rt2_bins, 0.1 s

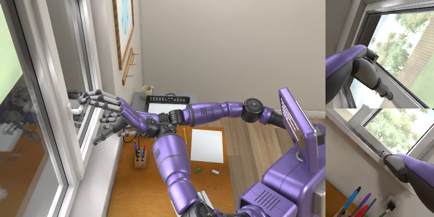R 971 495 960, 45 52 -73, 35 65 68, 50, tips 97 182 130, 46 246 176, 9 269 178, -31 254 171, -69 211 155. L 782 778 1391, 42 90 -14, -40 5 -92, 168, tips 26 19 216, 35 -198 212, 7 -186 219, -22 -184 213, -49 -181 180. Camera -185 1229 2295, 58 -52 -63, -67 -75 1

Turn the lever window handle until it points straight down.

0 128 128 128 128 128 128 179 128 128 128 128 128 128 128 128 128 128 128 128 128 128 128 123 133 125 135 141 128 0 128 128 128 129 131 128 128 128 128 128 128 128 128 128 128
